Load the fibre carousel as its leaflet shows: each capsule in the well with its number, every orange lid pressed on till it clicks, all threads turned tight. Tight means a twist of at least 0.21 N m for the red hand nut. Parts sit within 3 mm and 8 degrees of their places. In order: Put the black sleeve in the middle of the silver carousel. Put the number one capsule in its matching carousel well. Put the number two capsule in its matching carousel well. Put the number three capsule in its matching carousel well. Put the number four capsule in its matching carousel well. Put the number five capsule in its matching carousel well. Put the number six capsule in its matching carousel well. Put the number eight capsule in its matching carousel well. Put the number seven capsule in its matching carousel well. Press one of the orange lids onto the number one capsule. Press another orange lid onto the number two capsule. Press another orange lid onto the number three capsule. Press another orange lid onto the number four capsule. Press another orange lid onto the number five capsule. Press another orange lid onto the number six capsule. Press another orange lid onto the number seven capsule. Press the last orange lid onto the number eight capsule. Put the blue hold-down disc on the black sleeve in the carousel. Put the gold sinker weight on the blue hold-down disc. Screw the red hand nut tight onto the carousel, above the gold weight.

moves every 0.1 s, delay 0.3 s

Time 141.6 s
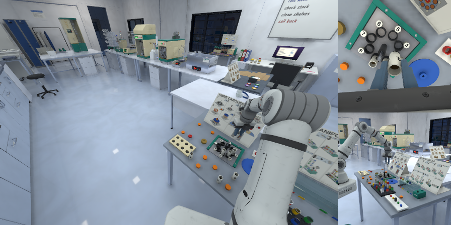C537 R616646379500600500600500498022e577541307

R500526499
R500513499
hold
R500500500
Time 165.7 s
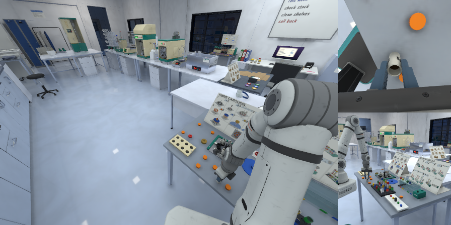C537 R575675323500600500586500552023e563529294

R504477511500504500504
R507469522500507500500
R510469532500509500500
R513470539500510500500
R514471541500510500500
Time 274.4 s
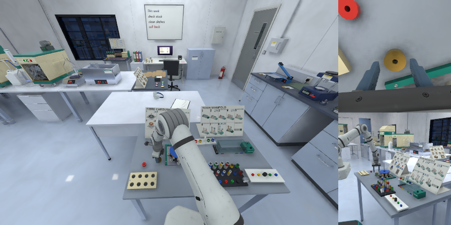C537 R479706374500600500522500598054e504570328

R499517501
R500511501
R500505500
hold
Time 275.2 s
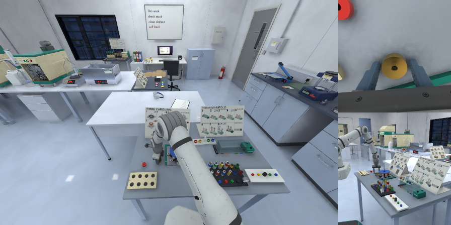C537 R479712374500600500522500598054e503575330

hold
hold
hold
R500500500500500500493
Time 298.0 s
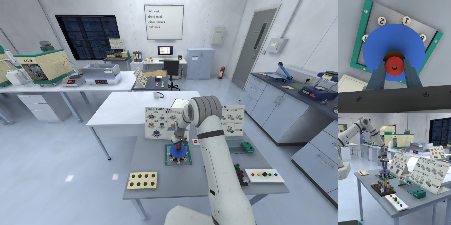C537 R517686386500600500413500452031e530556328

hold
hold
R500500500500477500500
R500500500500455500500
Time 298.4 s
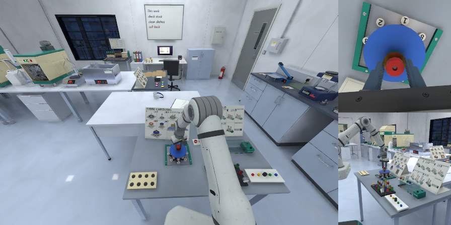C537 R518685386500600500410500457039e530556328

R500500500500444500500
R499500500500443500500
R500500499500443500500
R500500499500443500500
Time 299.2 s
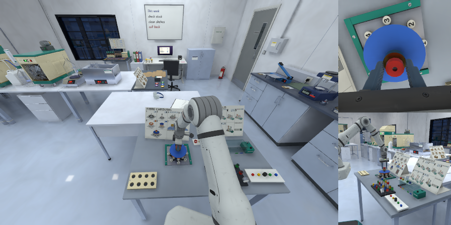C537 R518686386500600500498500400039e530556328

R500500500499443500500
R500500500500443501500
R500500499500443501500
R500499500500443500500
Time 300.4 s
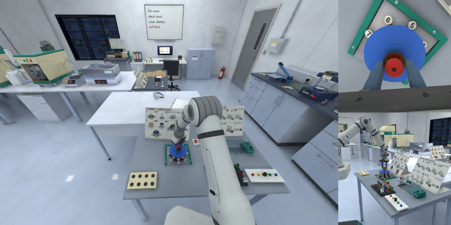C537 R518686386500600500575500566039e530556328

R500499500500443500500
R500500500500443500500
R500500500500443501500
R500500500500446501500
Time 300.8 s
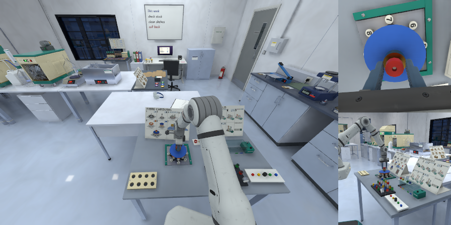C537 R518686386500600500494500600039e530556328

R500499500500465500500
R500500500500486500500
R500500500
R501500500500500500479
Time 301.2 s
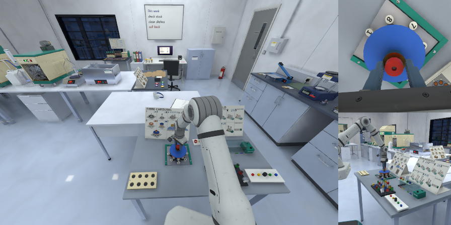C537 R518686386500600500425500566039e530556328

hold
hold
hold
hold
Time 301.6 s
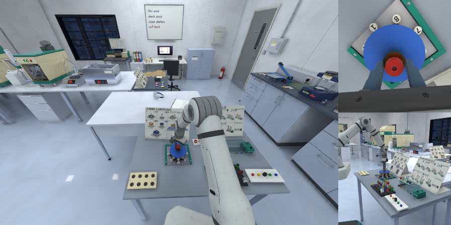C537 R518686386500600500417500556039e530556328

hold
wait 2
R500500500500523500500
R500500500500545500500
R500500500500556500500
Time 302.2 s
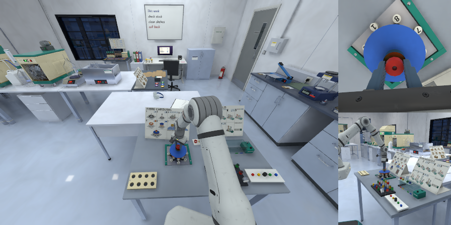C537 R518686386500600500417500556031e530556328

R499500500500557500500
R499500500500557499500
R499500500500557499500
R499500501500557500500
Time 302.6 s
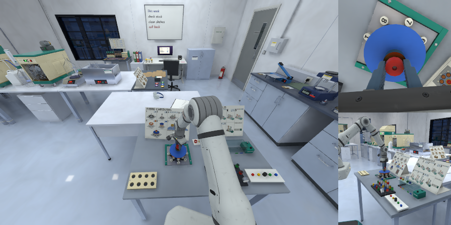C537 R518686386500600500454500589031e530556328

R499500501500557500500
R499500501500557500500
R499500501500557500500
R499500501500558500500
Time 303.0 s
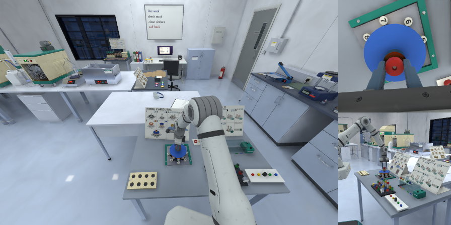C537 R518686386500600500522500597031e530556328

R500500501500558500500
R500500502500557500500
R500500502500557499500
R500500502500557499500
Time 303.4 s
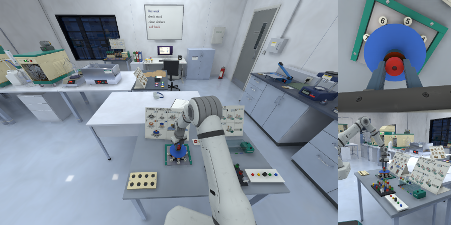C537 R518686386500600500591500542031e530556328

R500500502500557499500
R501500502500557499500
R501500502500557499500
R501500501500557499500
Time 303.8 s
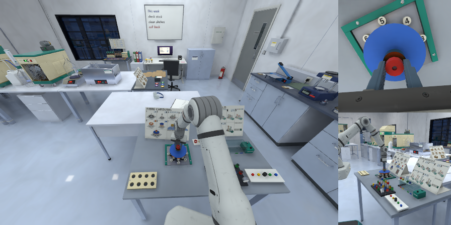C537 R518686386500600500596500473031e530556328

R501500501500557499500
R501500501500557499500
R501500501500558499500
R501500501500558499500
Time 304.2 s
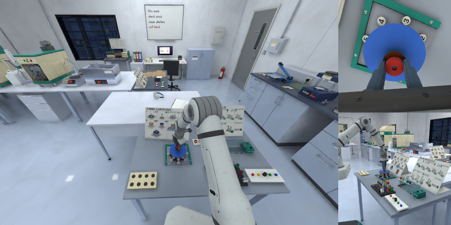C537 R517686386499600500539500408031e530556328

R501500500499557499500
R501500500499557499500
R501500500500553500510
R501500500500535500508
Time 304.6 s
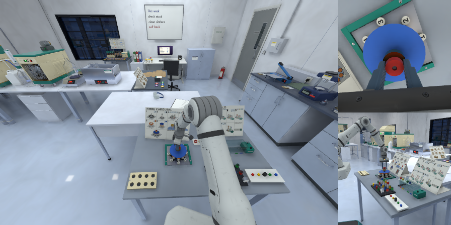C537 R517686386500600500460500408031e530556328

hold
hold
R500500500500500500500
hold
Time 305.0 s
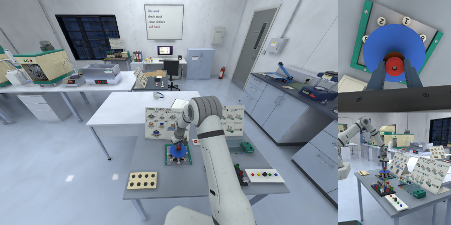C537 R518686386500600500411500455036e530556328

hold
R500499499500477500500
R500499499500455500500
R500499500500444500500
R500500500500443500500
R500500500500443500500
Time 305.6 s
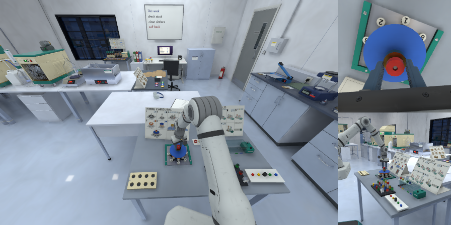C537 R518686386500600500415500448039e530556328

R500500500500443500500
R500500500500443500500
R500500500500443500500
R500500499499443501500
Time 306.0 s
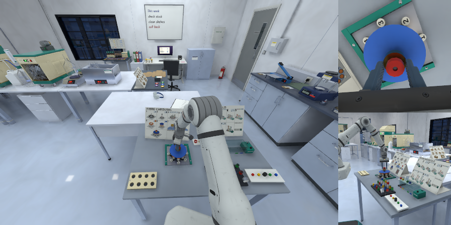C537 R518686386500600500478500403039e530556328

R500499500499443501500
R500500500500443500500
R500500500500443500500
R500500499500443500500
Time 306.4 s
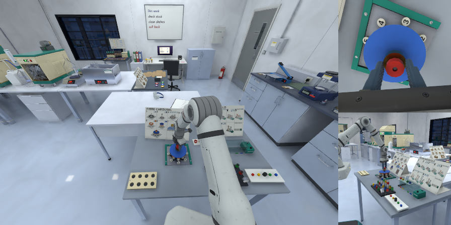C537 R518686386500600500546500411039e530556328

R500499500500443500500
R500500500500443500500
R500500500500443500500
R500500500500443501500
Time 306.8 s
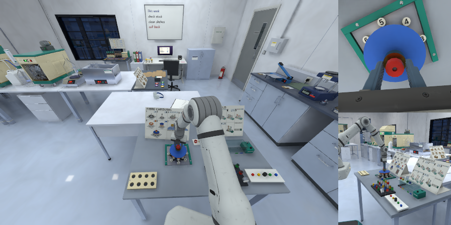C537 R518686386500600500598500481039e530556328

R500499500500443501500
R500499500500443500500
R500500500500443500500
R500500500500443500500
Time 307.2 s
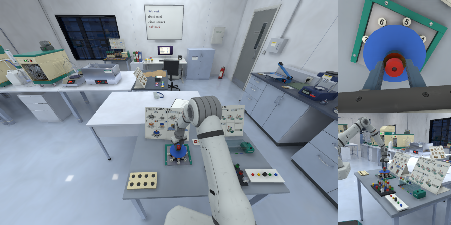C537 R518686386500600500581500558039e530556328

R500500500500443500500
R500500499500443500500
R500500499500443500500
R500500500500443500500
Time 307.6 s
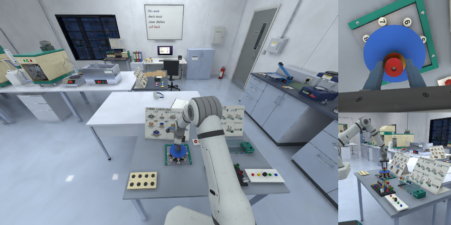C537 R518686386500600500525500597039e530556328

R500499500500446501500
R500499500500465501500
R500500500500486500500
R500500500
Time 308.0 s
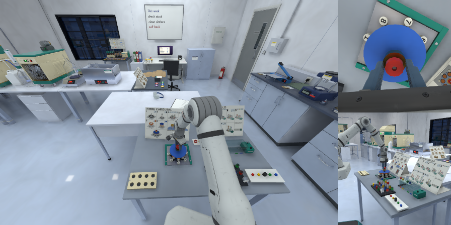C537 R518686386500600500439500579039e530556328

R500500500500500500479
hold
hold
hold
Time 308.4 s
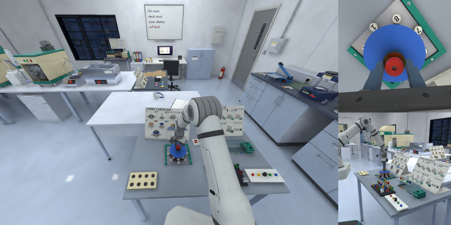C537 R518686386500600500417500556039e530556328

hold
hold
hold
hold
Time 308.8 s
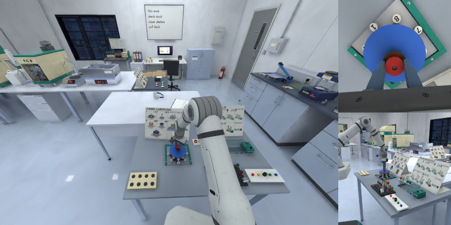C537 R518686386500600500417500556031e530556328

R499500500500523500500
R499500500500545500500
R499500500500556500500
R499500500500557499500
R499500500500558499500
R499500500500558499500
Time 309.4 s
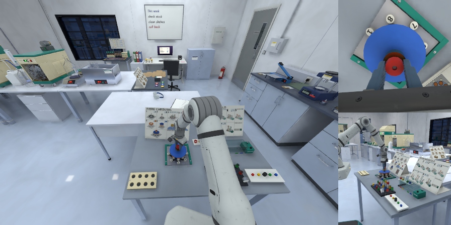C537 R518686386500600500437500578031e530556328

R499500501500558500500
R499500501500558500500
R499500501500558500500
R499500501500558500500
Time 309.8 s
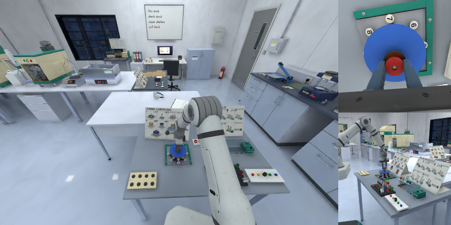C537 R518686386500600500502500600031e530556328

R499500501500557500500
R499500502500557500500
R500500502500558499500
R500500502500558499500
